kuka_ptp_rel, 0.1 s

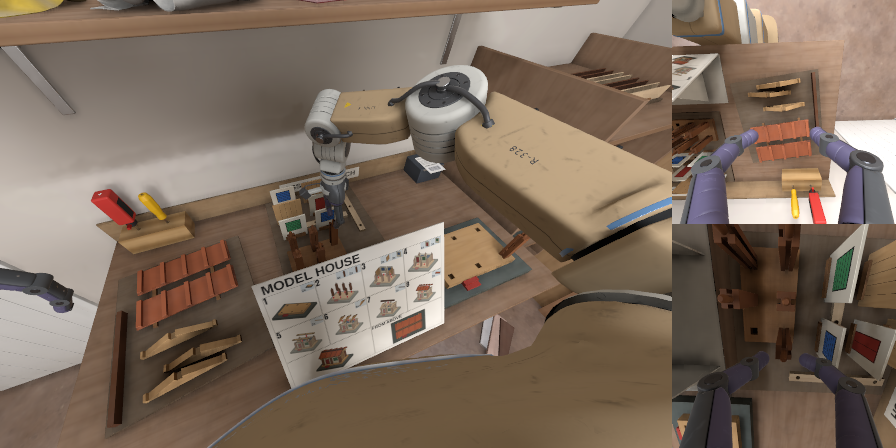R joints 95 4 -119 52 -70 21 140, 495 -177 151, 0 0 -100, 100 0 0, 34, tips 0 -25 146, 0 25 147. L joints 147 42 -123 125 -75 38 76, 308 296 366, 0 0 -100, -1 100 0, 60, tips 0 38 146, 0 -38 147. Torso joints 630. Base. Head -21 50. Camera 88 -27 645, 60 -23 -77, -36 -93 0

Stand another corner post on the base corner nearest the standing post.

R: PTP_REL {A1 -1.07, A2 -0.38, A3 -0.37, A4 -1.09, A5 0.69, A6 -0.19, A7 -0.35}
L: GRIP(60.1)
